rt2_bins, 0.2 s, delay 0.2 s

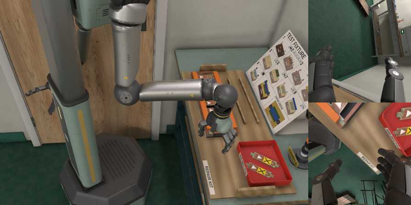R 253 -537 905, -1 0 -100, 41 -91 0, 90, tips 0 -55 145, 23 53 147, 0 54 147, -23 53 147. L -218 254 655, -87 -17 -47, -50 39 77, 126, tips 0 76 145, 23 -74 147, 0 -74 147, -23 -74 147. Base. Camera -353 -1021 1845, 39 58 -71, 85 -53 3

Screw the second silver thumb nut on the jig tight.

1 128 128 128 128 128 128 72 128 128 128 128 128 128 128 128 128 128 128 128 128 128 128 128 128 128 0 128 128 128 128 128 128 128 128 128 128 128 128 128 128 128
